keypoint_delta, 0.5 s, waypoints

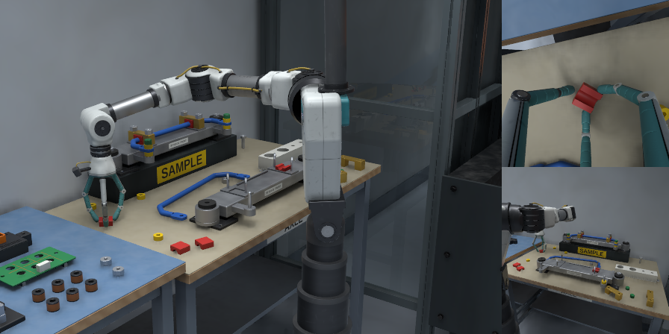R -431 811 1921, 0 100 0, -21 0 98, 45, tips 0 -27 200, 25 16 201, -25 16 200. Base. Camera 1648, 0 32 95, 100 0 0

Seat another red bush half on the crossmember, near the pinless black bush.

R500454501496500514503501483t500500500i495498498m505498499 B500500500
